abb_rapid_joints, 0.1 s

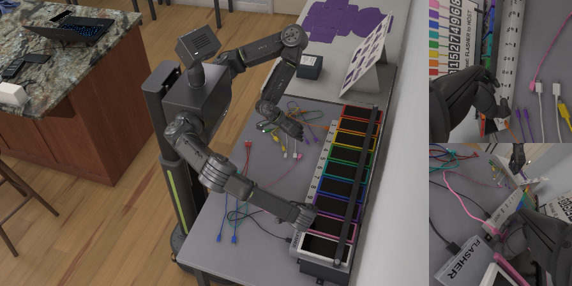R joints -64 141 27 74 -5 58 66, 543 -263 100, 8 5 -100, -12 99 4, 1, tips 20 30 90, 15 50 93, 5 38 53, -9 36 47, -18 35 43. L joints 117 23 -134 141 40 -81 90, 408 121 112, 26 46 -85, -88 47 -1, 15, tips 14 -20 91, 14 -59 91, 5 -36 63, -8 -33 56, -18 -33 50. Torso joints 740. Base. Camera 712 -1091 1370, -35 61 -71, 91 39 -11
T_ROB_R: MoveAbsJ [-64.4,140.9,26.9,74.3,-4.7,57.8,65.8], vmax, fine, tool0;
T_ROB_R: g_MoveTo 1.0;
T_ROB_R: Set_thumb [19.5,30.3,90.2];
T_ROB_R: Set_index [15.4,50.2,92.5];
T_ROB_R: Set_middle [5.4,37.8,52.7];
T_ROB_R: Set_ring [-8.7,35.9,47.3];
T_ROB_R: Set_little [-18.3,34.8,43.2];
T_ROB_L: MoveAbsJ [117.5,23.1,-134.1,141.5,39.9,-80.9,90.5], vmax, fine, tool0;
T_ROB_L: g_MoveTo 15.4;
T_ROB_L: Set_thumb [13.6,-19.6,90.7];
T_ROB_L: Set_index [14.1,-58.9,91.5];
T_ROB_L: Set_middle [5.1,-36.4,62.7];
T_ROB_L: Set_ring [-8.3,-33.5,55.7];
T_ROB_L: Set_little [-18.3,-32.6,50.4];
Set_torso [739.9];
Set_base [0.0,0.0,0.0];

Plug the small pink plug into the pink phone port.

T_ROB_R: MoveAbsJ [-64.7,141.1,27.1,73.2,-4.5,58.3,65.8], vmax, fine, tool0;
T_ROB_R: g_MoveTo 0.0;
T_ROB_R: Set_thumb [18.5,43.3,82.2];
T_ROB_R: Set_index [18.4,35.2,83.5];
T_ROB_R: Set_middle [5.5,37.8,52.7];
T_ROB_R: Set_ring [-9.0,35.3,46.7];
T_ROB_R: Set_little [-18.0,34.8,43.3];
T_ROB_L: MoveAbsJ [117.4,23.1,-134.1,141.2,40.0,-80.7,90.3], vmax, fine, tool0;
T_ROB_L: g_MoveTo 15.3;
T_ROB_L: Set_thumb [13.7,-19.5,90.7];
T_ROB_L: Set_index [14.0,-59.0,90.6];
T_ROB_L: Set_middle [5.0,-36.4,62.8];
T_ROB_L: Set_ring [-8.3,-33.4,55.7];
T_ROB_L: Set_little [-18.0,-32.7,50.7];
